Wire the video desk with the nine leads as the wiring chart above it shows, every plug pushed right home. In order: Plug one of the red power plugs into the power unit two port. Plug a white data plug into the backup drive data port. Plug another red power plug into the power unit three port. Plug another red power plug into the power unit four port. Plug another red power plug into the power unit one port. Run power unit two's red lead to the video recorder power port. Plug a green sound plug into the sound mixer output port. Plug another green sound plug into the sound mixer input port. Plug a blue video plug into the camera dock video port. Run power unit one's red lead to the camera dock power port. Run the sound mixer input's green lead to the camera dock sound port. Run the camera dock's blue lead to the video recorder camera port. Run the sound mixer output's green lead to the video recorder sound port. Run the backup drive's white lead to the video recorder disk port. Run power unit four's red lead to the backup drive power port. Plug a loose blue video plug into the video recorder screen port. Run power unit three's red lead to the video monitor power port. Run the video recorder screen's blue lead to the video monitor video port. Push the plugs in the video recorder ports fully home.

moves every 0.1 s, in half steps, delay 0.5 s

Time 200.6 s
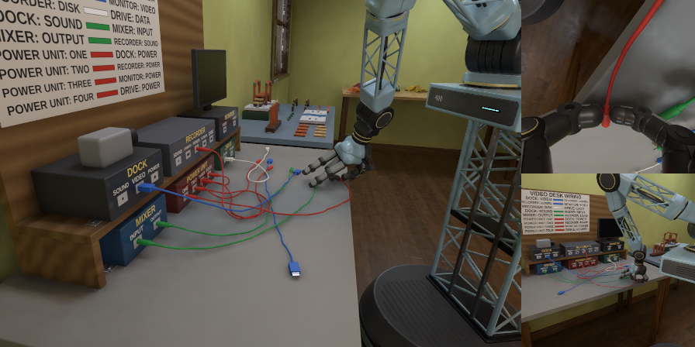C521 R573605518480592534406491467005t500483655i530621660m500511659r470621660e574443435

hold
Ri500492506
Rr500497502
R496504500m500470478r500495503
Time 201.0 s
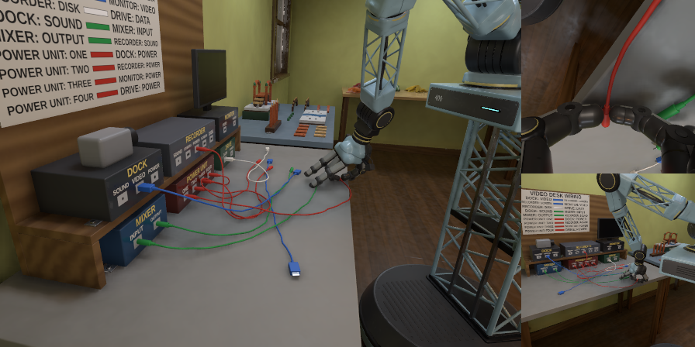C521 R573605518479592534406490467005t500483655i530618662m500511660r470610669e574443435

R496494500
R497484501501500498500t500519490i500492506r500498501
R502472501i500492505m500469476r500498501
R502458501t500517490i500492505m500472480r500497501
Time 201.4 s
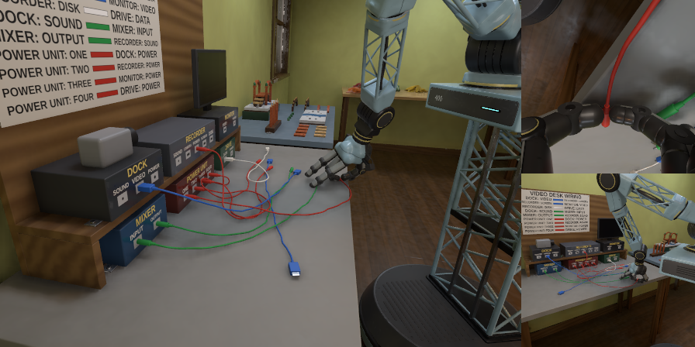C521 R573605518478592534406490468005t500483655i530617663m500511660r470608670e574443435

R500452500t500514492i500492505m500477484r500495503
R500468500t500510495i500492505m500482489r500494503
R500488500i500495503m500483489r500496502
Ri500499500r500499500
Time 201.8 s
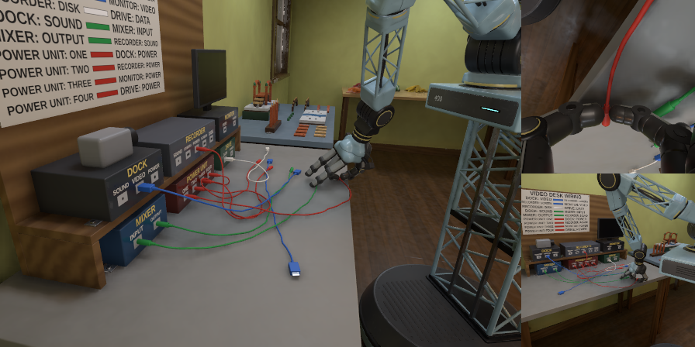C521 R572603518478592534406490467004t500484657i530612668m500511661r470603673e575441436

hold
R498498499r500500499
R494480494502496497500i500499500r500499500
R486460488504492493500i500498501r500498501
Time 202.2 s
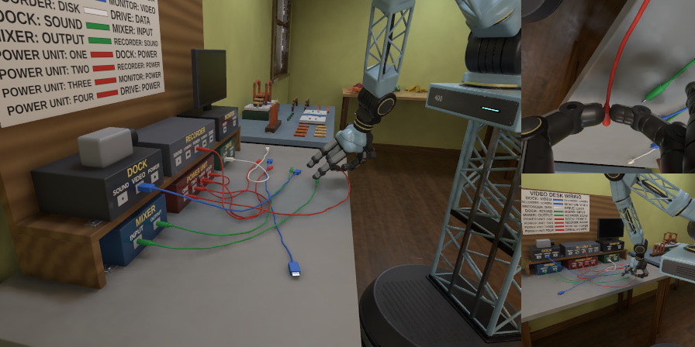C521 R573595518479592534406490467004t500484658i530601675m500511662r470597676e580431438

R464454463503486490500t500511494i500497501m500481488
R438462439504482489500t500513492i500497501m500479486
R424474424505480487500t500515491m500476483
R419484419506480490500t500514491i500497501m500476484r500499500
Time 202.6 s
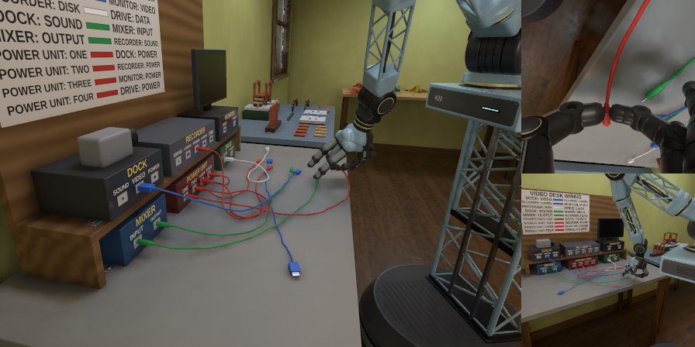C521 R572595518479592534406491467004t500484658i530600674m500511662r470596676e582429438

R417490420504480493500m500476483
R417494420503478495500i500498501m500476484r500499500
R417494423502476497500t500511493i500497501m500481488r500498501
R417492423499474497500t500513492i500499501m500479486r500499500
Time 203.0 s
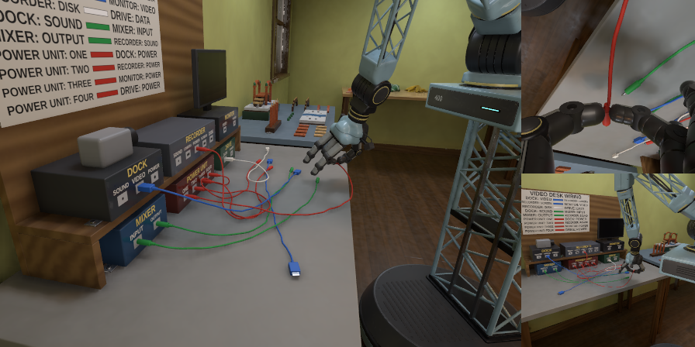C521 R563586509482592534410499457004t500484658i530596676m500511662r470595677e592416439

R417490423499472497500t500514491m500476484r500501500
R415486426500470500500t500516489i500501500m500473481
R418484426499468502500t500518488i500501499m500471478
R418482426497466501500t500520486m500468475
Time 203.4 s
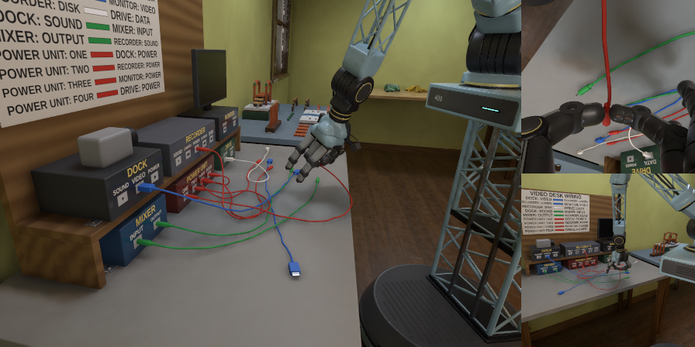C521 R546584492482592535418505443004t500484658i530594677m500511662r470594677e595415437

R418478426495468501500
R418476426495468501500
R422476423494470503500
R422478423494472503500
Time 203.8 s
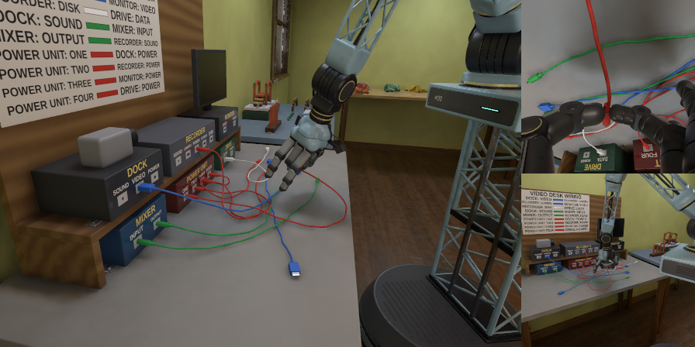C521 R528582476477592531432507427004t500484658i530594677m500511662r470594677e594415439

R425478422491474504500
R426478421491478504500
R427476419489480503500
R426478416489482503500
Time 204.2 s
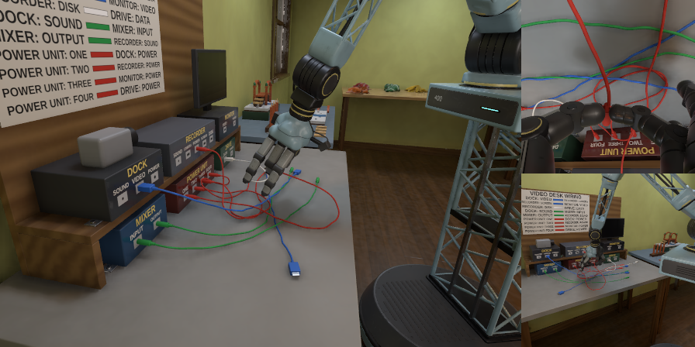C521 R510577460471593522451505413004t500484658i530594676m500511662r470594677e590414446

R423480421486484504500t500518487m500471478
R421484425485484505500t500520486m500468476
R411488438484484504500t500518488i500499500m500471479r500499500
R407494454482486503500t500520486m500468476
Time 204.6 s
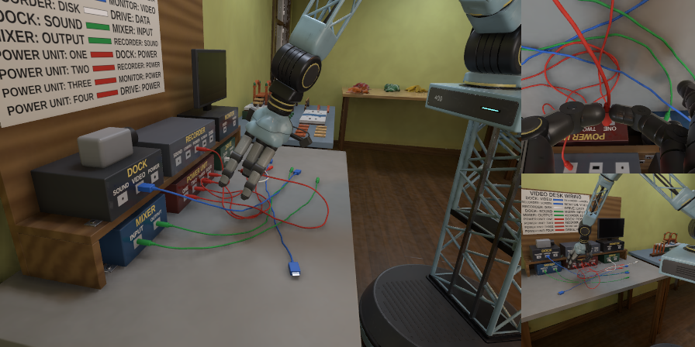C521 R496573445466593513465501406004t500484658i530594676m500511662r470594677e586415451

R414500481485490503500
R433506501i500501500r500501499
R464506507495498501500
R488504505t500519487m500470477
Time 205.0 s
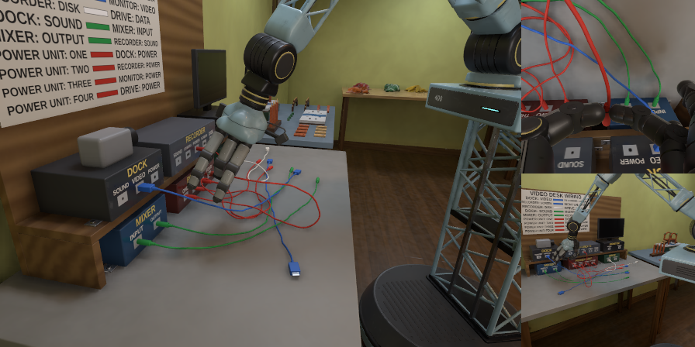C521 R477569426463593500478491403004t500484658i530594676m500511662r470594677e575423460

Rt500517488i500499501m500473480r500499500
Rt500514491i500495502m500478485r500496502
Rt500511493m500483489r500496502
Rt500510493i500498501r500499501
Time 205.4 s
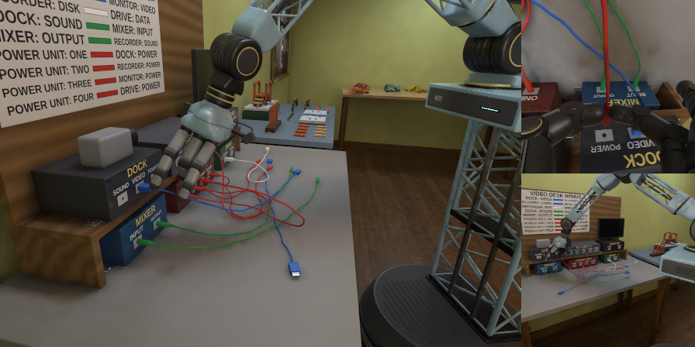C521 R461569422463592491484484403004t500484659i530594676m500511662r470594677e566432469

Ri500502499r500501500
Ri500503499r500503499
hold
R495500501
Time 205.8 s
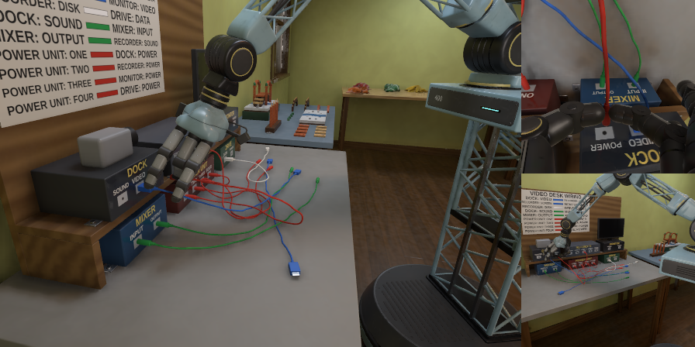C521 R460569422462592490484483403004t500484659i530593677m500511662r470593677e566432470

R480502502500498500500
R469504505
R468504507500498500500
R476500505
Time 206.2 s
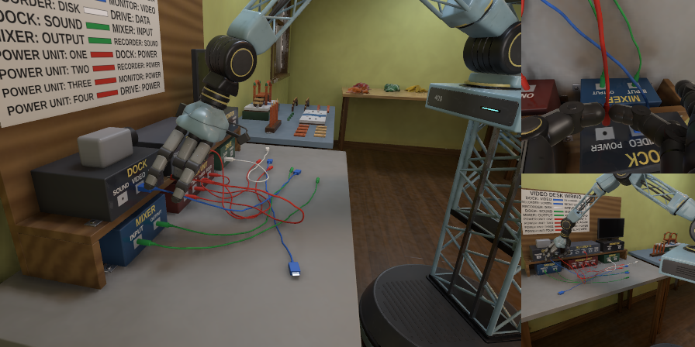C521 R460569422462592490484483403004t500484658i530593677m500511662r470593677e566431470

R484500504
R486500504
R487500502
R489498503t500511493i500501499r500501499
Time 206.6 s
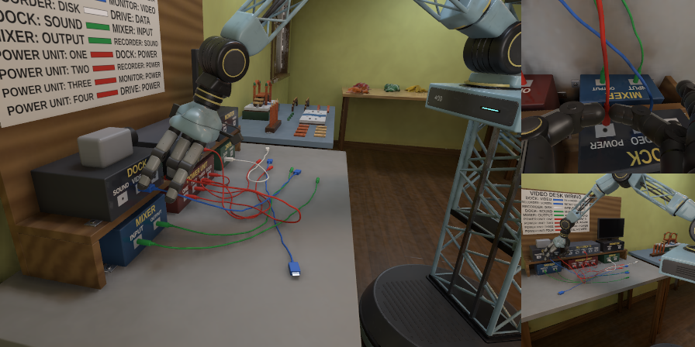C521 R455570423463592489485483403004t500484658i530594677m500511662r470593677e563435472

R487496502t500513492m500480486
R487494502499498502500t500515490m500477484
Rt500517489m500474481
Rt500519487m500471479
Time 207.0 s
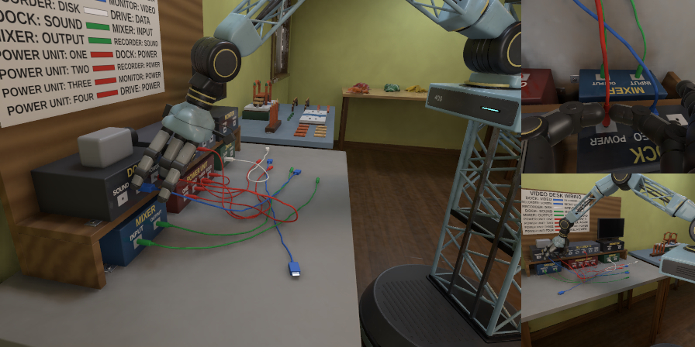C521 R452570423463592489486483403004t500484658i530594677m500511662r470593677e561438473

Rt500520486m500469476
hold
hold
hold
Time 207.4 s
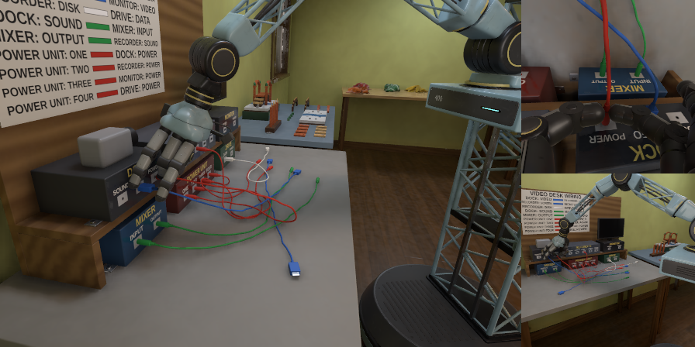C521 R452570424463592489486482402004t500484658i530594676m500511662r470594676e561438473

hold
R496500500t500513492m500480487
R498502499t500502499m500496498
Rt500499500m500501500
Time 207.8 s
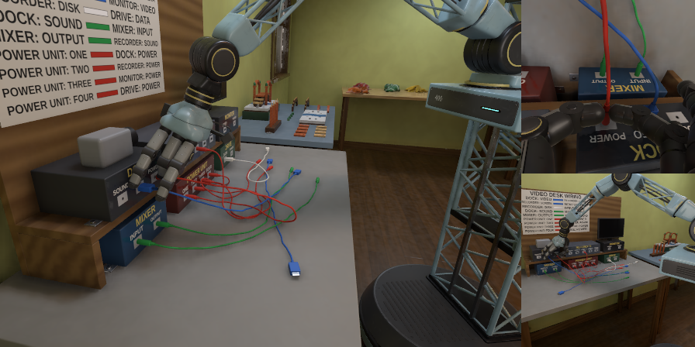C521 R452570424463592489487482402004t500484658i530594676m500511662r470594676e561438474

hold
Rt500499500m500501500
Rt500498500m500501500
Rt500495500i500502499m500504500r500502499
Rt500493500i500514493m500509499r500511494
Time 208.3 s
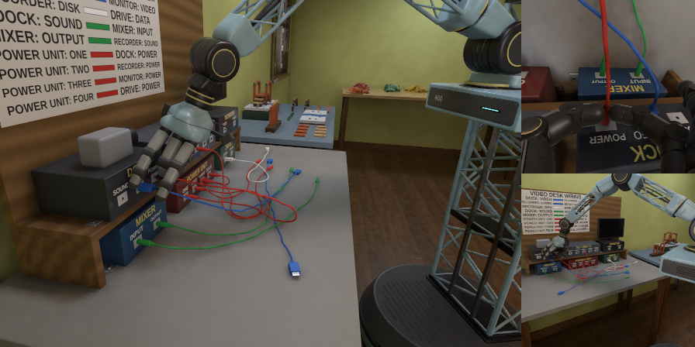C521 R452570423462592489487482403004t500484658i530594676m500511662r470594676e561438473

Ri500520489r500517491
Rt500498500i500517490m500505499r500526484
R502500501i500514490r500516490
R502500501502498501500i500511491m500500499r500511491
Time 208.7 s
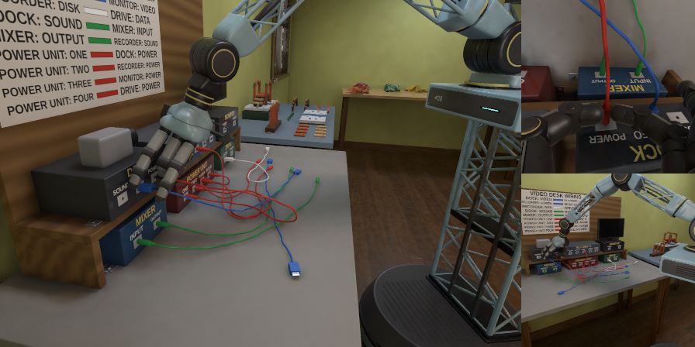C521 R451570424462592488487482402008t500481658i530595676m500513662r470595676e561438473

R500504500505488507500t500501500i500509493r500505496
R498510499508476514500t500504500m500497500r500504496
R497514501508470518500t500506500m500495500
R497510501506472517500m500495500r500501499
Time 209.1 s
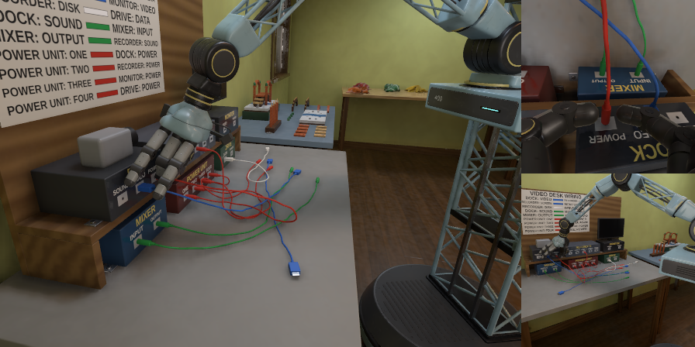C521 R451570423462592488487482402020t500477658i530615664m500520661r470619662e561438473

R500506500503484511500t500504500m500495500
R500502500t500500499m500495500
R499500502t500503497i500499501m500493496r500498502
R496500502500500500500t500510493i500495504m500483488r500493506
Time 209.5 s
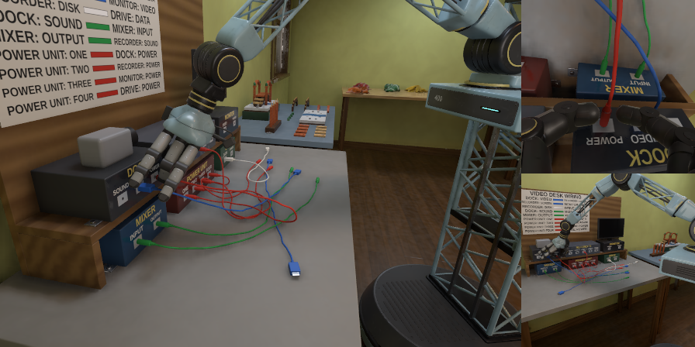C521 R451572423458590488499486401017t500479658i530624657m500519660r470624658e561438473

Rt500517489i500493506m500474481r500493506
Rt500517489i500492506m500474481r500492506
R497498501t500517490i500492506m500473482r500492506
Ri500492506r500492506
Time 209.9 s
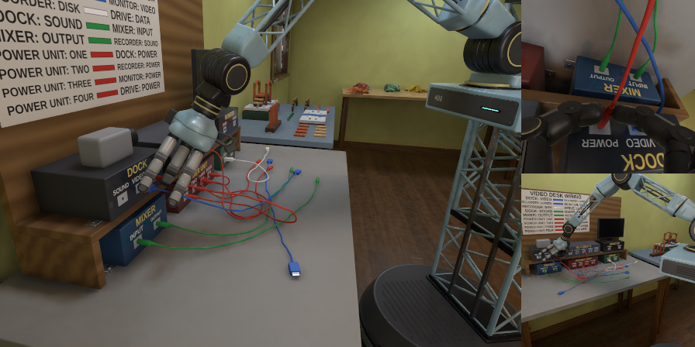C521 R451573423453587485510488401009t500482658i530624657m500514660r470624657e562437473

Ri500492505r500492505
Ri500492505r500492505
Rt500517490i500492505r500492505
Ri500492505r500492505
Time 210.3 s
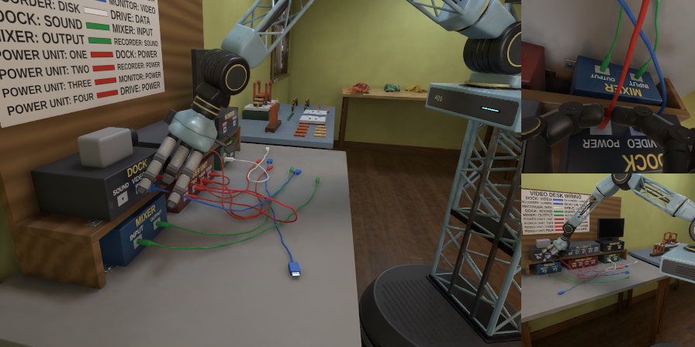C521 R450573424453587485510488401005t500484656i530615664m500512658r470615665e562437473

R497498498501500498500i500492505r500492504
R497498498500508496500
R497496498498514492500
R495496497499514490500i500499500r500497501
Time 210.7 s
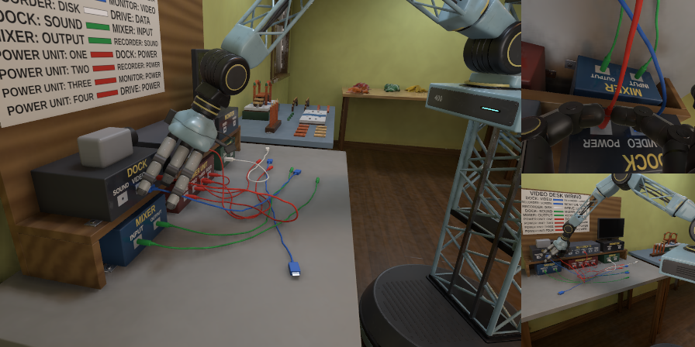C521 R450573424453587485510488401005t500484656i530606671m500512658r470605671e562437473

R492496498500510493500
R488496500500506496500
R486496501i500498500
R480498502
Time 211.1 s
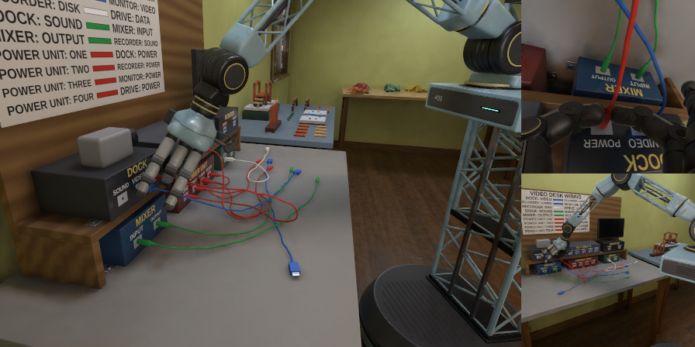C521 R450573424454588487506488401005t500484656i530599675m500512658r470597675e562437472

R480498502i500497501
R480498502
hold
hold
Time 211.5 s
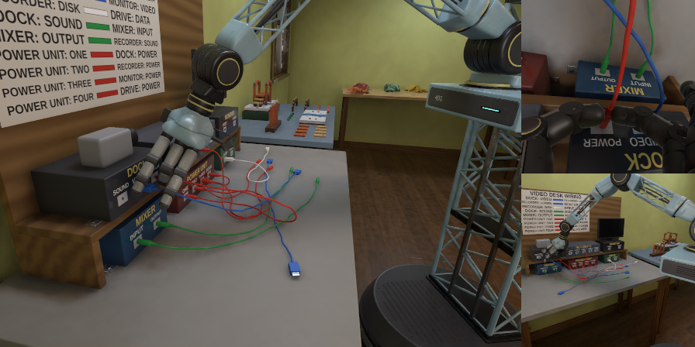C521 R450572423458590489499488401005t500484656i530597675m500512658r470595676e561439471

hold
R495498501t500511494m500481489
R499498502t500503499m500495498
R499500502t500499500m500499500
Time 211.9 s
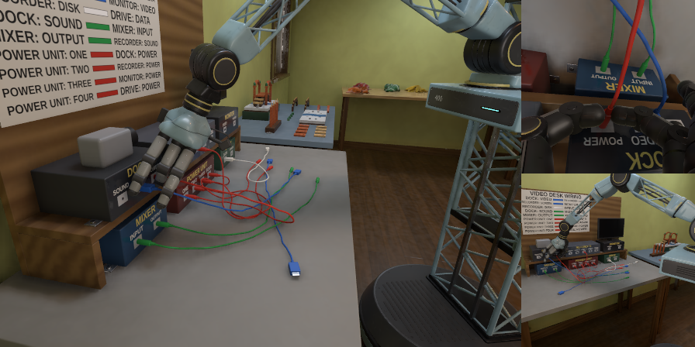C521 R449572423458590489499488401005t500484656i530594676m500512658r470595676e560440472

Rm500499500
Rt500499499m500499499
Rt500499499m500500499
Rt500496499m500502499
Rt500496500m500503499
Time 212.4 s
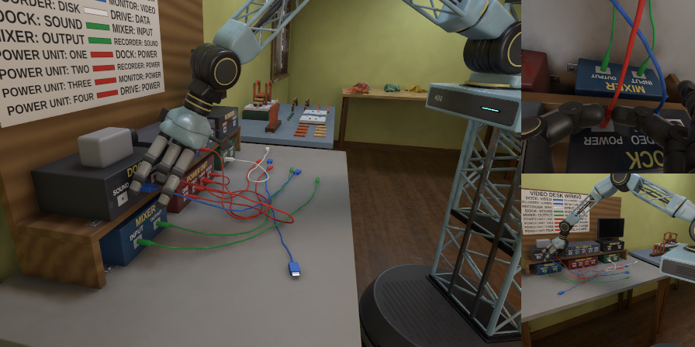C521 R449572423457590489499488401007t500484657i530594676m500514659r470595676e561440472

hold
Rt500500501
R503496499i500504498m500501500r500504498
R509486496t500500501i500515492m500502501r500515492
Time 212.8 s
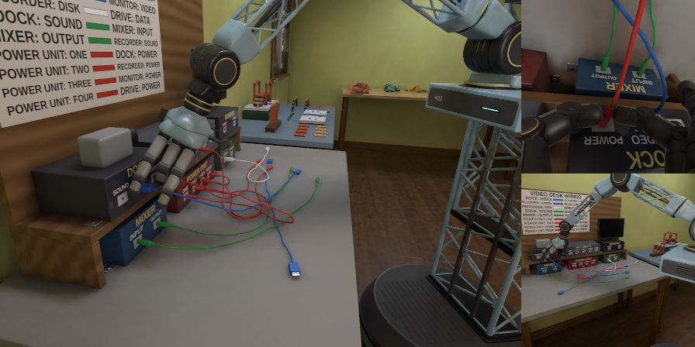C521 R449572423458590489499488401011t500481656i530594676m500515659r470595676e560440472

R518470497500502500500t500499501i500517491m500502502r500520488
R536456502500510500500t500498501i500516490r500519488
R551450511500520500500i500514490m500501501r500515489
R566468526501528498500i500512491
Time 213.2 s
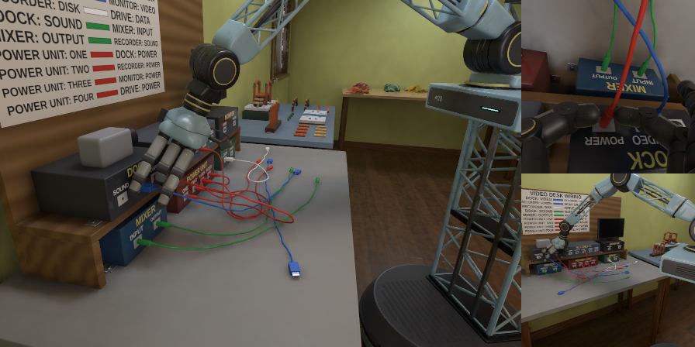C521 R449572424458590489499488401015t500479656i530594676m500518658r470595676e560440472

R569490544501534498500m500501500r500506495
R568510558501538498500i500505496
R568518562501538498500
R572526564502538497500i500502498r500501499
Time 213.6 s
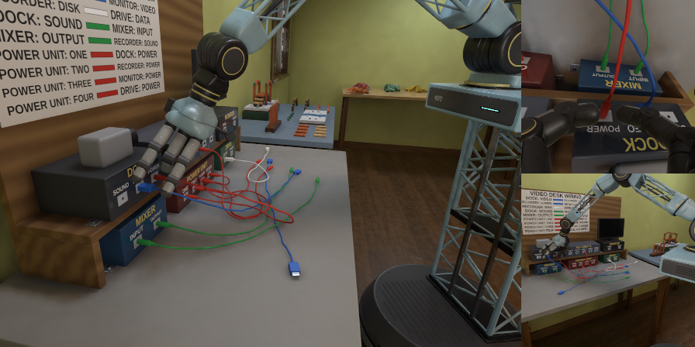C521 R456564424457590492492487401018t500478657i530615665m500520660r470618662e567430469

R571530568502538497500
R570530570504538498500
R571530568504538498500
R573530569501538498500
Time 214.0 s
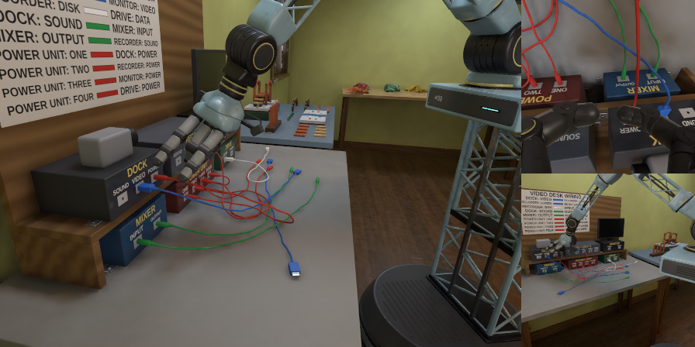C521 R470564435456590502467487407020t500477657i530623658m500520660r470624658e578420458

R572532571501538498500
R572530571502538497500
R576528569502538497500
R575526570502538497500
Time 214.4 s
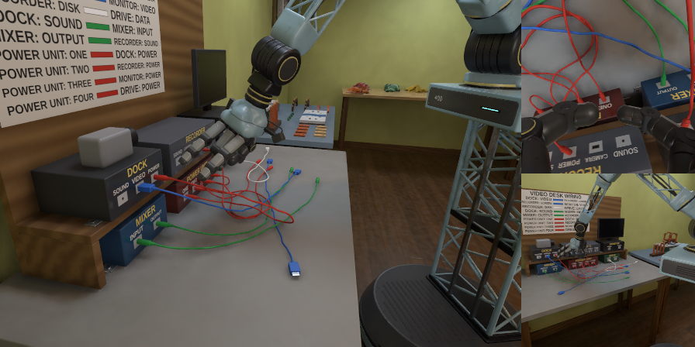C521 R485570450460591514443488419020t500477657i530624657m500520660r470624657e585417448

R577526571502536497500
R575526570501536498500
R577524571501538498500
R578520570501538498500
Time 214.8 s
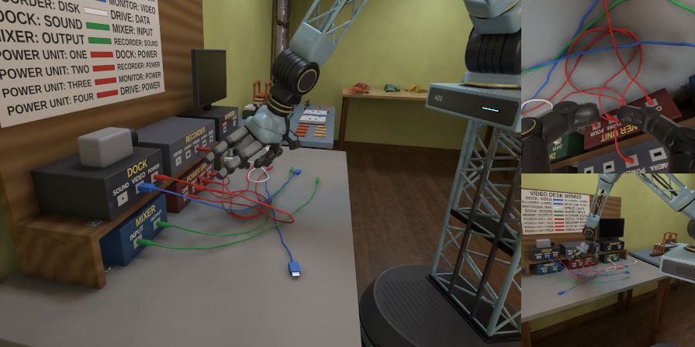C521 R499576463465591523425488435020t500477657i530624657m500520660r470624657e589417442

R578518570502536497500
R578516572502536497500
R578516572501536498500
R577518571499538497500
